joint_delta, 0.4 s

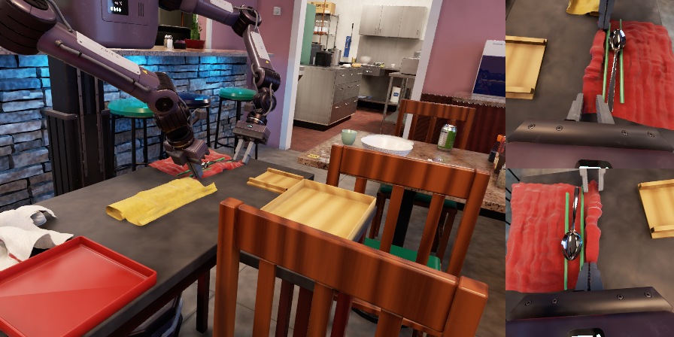R joints 62 34 -104 98 -34 -9 -129, 376 21 16, -1 53 -85, 100 0 0, 2. L joints 66 63 -110 95 -33 17 -151, 398 213 17, 0 -57 -82, -100 0 0, 23. Torso joints 809. Base. Camera 987 -743 379, -47 82 -33, 85 52 8

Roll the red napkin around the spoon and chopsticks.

R499498500496500501500501 L494499500498508495501496 B500500500
